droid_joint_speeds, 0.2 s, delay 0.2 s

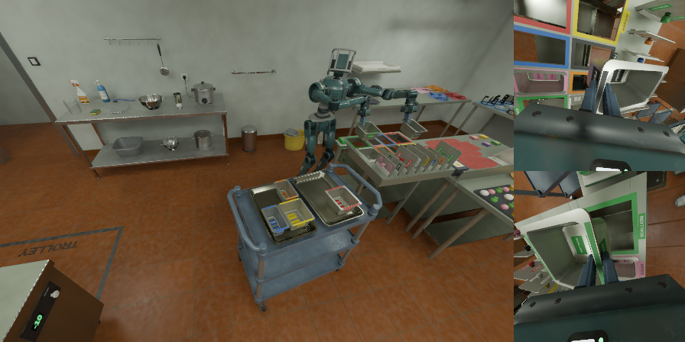R joints 91 11 -85 100 70 -98 8, 459 16 1082, 37 -7 -93, -91 18 -37, 13. L joints 90 32 -65 61 71 -90 -76, 660 252 1161, 36 -7 -93, 91 -18 37, 13. Torso joints 469. Base. Camera 1583 -1472 1882, -70 31 -64, 39 92 3

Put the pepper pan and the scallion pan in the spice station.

[-0.27, 0.05, -0.19, 0.26, -0.23, 0.12, 0.22, 1.00, -0.39, -0.01, -0.05, -0.02, -0.16, 0.39, 0.00, 1.00, 0.000, 0.000, 0.000, 0.00]
